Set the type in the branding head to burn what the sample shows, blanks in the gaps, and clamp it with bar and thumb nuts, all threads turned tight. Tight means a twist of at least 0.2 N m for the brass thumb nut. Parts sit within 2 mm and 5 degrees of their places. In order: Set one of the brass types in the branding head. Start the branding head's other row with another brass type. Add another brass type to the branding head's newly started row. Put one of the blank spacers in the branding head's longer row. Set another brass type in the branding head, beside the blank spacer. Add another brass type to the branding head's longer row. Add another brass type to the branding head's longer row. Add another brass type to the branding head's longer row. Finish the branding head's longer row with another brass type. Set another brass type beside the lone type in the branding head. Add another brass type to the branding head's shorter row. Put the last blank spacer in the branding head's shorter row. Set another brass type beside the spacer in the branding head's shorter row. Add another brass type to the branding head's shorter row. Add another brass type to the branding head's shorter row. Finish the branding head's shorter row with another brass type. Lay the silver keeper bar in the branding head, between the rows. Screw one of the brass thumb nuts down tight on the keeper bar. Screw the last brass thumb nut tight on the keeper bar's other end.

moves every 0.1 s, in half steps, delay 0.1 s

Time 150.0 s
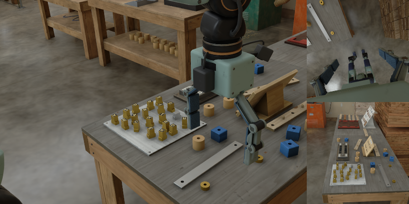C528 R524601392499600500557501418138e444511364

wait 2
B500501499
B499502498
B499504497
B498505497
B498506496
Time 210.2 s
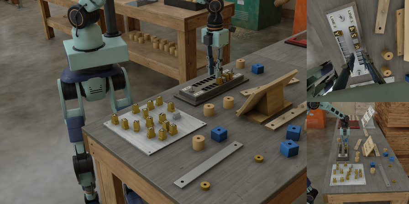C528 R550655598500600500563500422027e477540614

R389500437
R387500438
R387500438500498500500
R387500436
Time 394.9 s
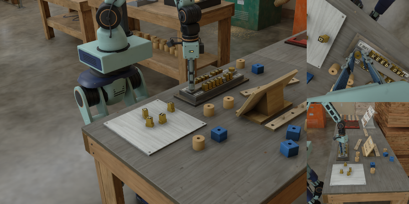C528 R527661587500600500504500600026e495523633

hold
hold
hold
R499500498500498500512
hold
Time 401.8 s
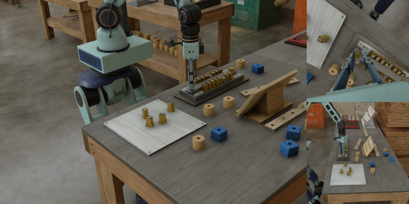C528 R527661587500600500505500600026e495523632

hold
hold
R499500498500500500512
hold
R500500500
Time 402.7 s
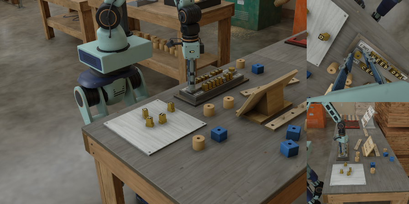C528 R527661587500600500491500600038e495523632

R499500498500388500500
R500500500500386500500
R500500500500386500500
R500500500500388500500
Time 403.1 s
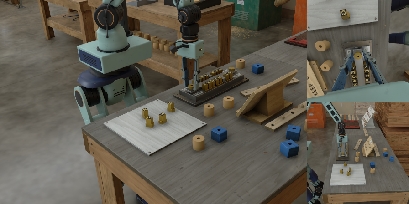C528 R527661586500600500420500560038e491521625

R500500500501386502500
R500500500501388502500
R502500499500388500500
R502500499500388500500
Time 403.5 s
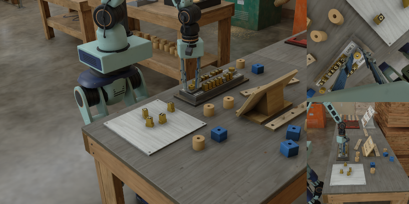C528 R526661586500600500402500479038e487520619

R501500502500388500500
R501500502502390499500
R500500500501388502500
R500500500500388500500
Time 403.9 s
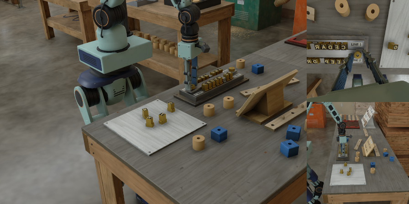C528 R527661586500600500451500413038e483520614

R501502502500386500500
R500500500500388500500
R500500500500388500500
R500500500500388500500
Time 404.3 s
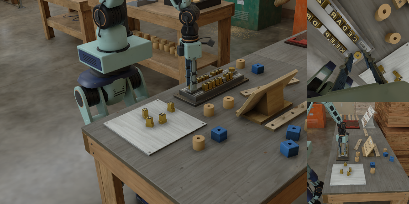C528 R527661586500600500534500406038e480520608

R501500502500388500500
R501500502500388500500e488504478
R500500500500386500500
R500500500500388500500
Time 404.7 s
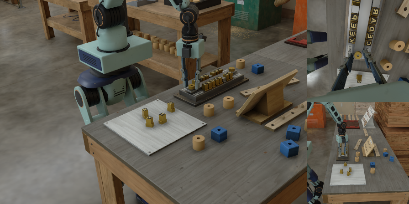C528 R527661587500600500593500464038e477521602

R500500500500388500500
R500500500500404500500
R500500500500434500500
R500500500500466500484
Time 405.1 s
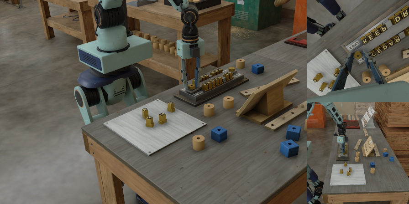C528 R527661586500600500593500538038e473523596

R500500500500486500500
hold
hold
hold
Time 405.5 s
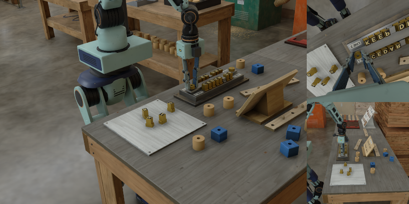C528 R527661586500600500588500547026e472523595

hold
R500500500500522500500
R500500500500568500500
R500500500500604500500
R500500500500616500500
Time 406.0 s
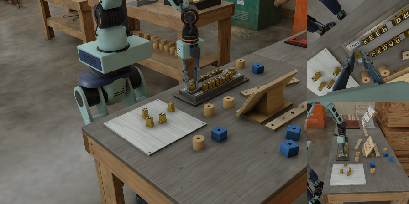C528 R527661586500600500597500526026e473523596

R500500500500616500500
R499502498500616500500
R499502498500616500500
R498500499500616500500
